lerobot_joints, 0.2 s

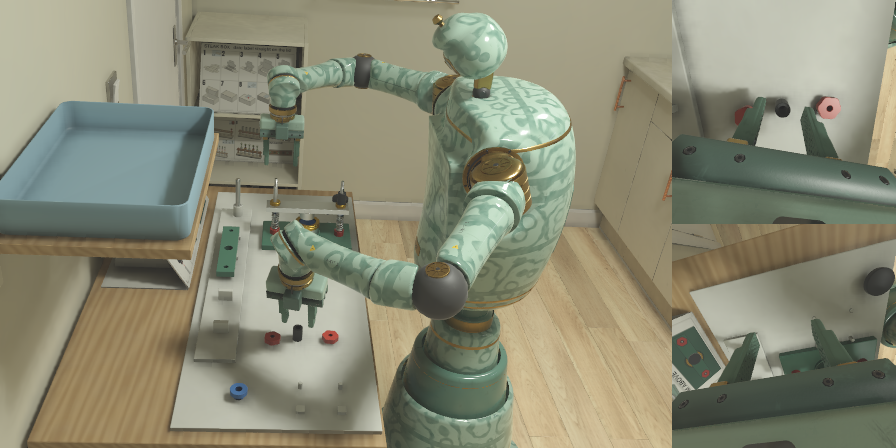R joints 90 54 -81 102 -131 116 99, 480 -285 142, 0 0 -100, -100 0 0, 64. L joints 76 63 -80 107 120 -94 -36, 433 283 62, -7 -24 -97, -97 26 0, 44. Torso joints 348. Base. Camera 474 1469 964, -7 -86 -50, -100 5 7
{"right_j1.pos": 90.3, "right_j2.pos": 54.3, "right_j3.pos": -81.3, "right_j4.pos": 102.4, "right_j5.pos": -131.3, "right_j6.pos": 115.8, "right_j7.pos": 99.1, "right_grip.pos": 58, "left_j1.pos": 76.0, "left_j2.pos": 63.3, "left_j3.pos": -79.7, "left_j4.pos": 106.6, "left_j5.pos": 120.4, "left_j6.pos": -93.8, "left_j7.pos": -35.7, "left_grip.pos": 40, "t1.pos": 347.9, "forward.pos": 0.0, "left.pos": 0.0, "turn_left.pos": 0.0}

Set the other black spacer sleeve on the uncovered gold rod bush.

{"right_j1.pos": 90.3, "right_j2.pos": 54.3, "right_j3.pos": -81.3, "right_j4.pos": 102.4, "right_j5.pos": -131.3, "right_j6.pos": 115.8, "right_j7.pos": 99.1, "right_grip.pos": 58, "left_j1.pos": 73.6, "left_j2.pos": 62.9, "left_j3.pos": -79.8, "left_j4.pos": 105.8, "left_j5.pos": 117.7, "left_j6.pos": -91.2, "left_j7.pos": -37.4, "left_grip.pos": 40, "t1.pos": 347.9, "forward.pos": -0.1, "left.pos": 0.0, "turn_left.pos": 0.0}
